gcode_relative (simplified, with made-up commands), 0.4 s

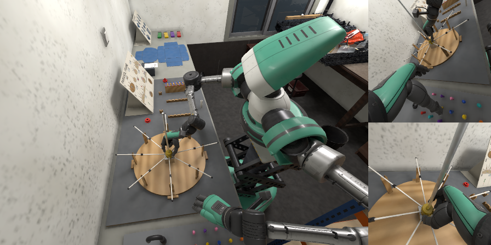R 516 18 94, 23 34 -91, 82 -57 -1, 22, tips 15 21 124, 15 73 126, 6 43 74, -10 40 66, -21 39 59. L 379 350 176, 0 1 -100, -57 82 0, 96, tips 15 12 123, 21 -106 124, 4 -106 125, -12 -107 122, -28 -104 102. Base. Camera 494 516 826, -8 -68 -73, -99 14 -2

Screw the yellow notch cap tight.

T1 G91 G1 X1.4 Y-1.8 Z0.5 A0.4 B0.2 C42.1 S22.6
